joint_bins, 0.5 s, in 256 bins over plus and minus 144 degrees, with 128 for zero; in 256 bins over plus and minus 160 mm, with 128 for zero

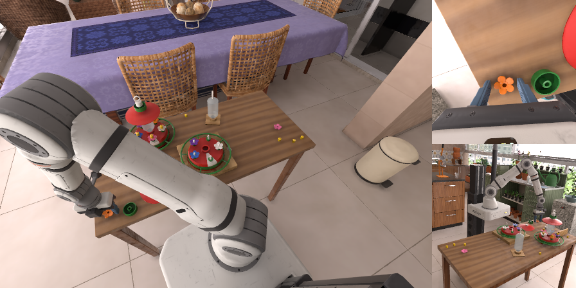R joints -45 42 113 1 25 65, 404 349 15, 0 1 -100, -36 -93 -1, 54. Torso joints 476. Base. Head -31 52. Camera -12 112 740, 53 -32 -79, -51 -86 0

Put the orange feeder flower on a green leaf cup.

128 128 128 128 128 128 69 128 128 128 128 128 128
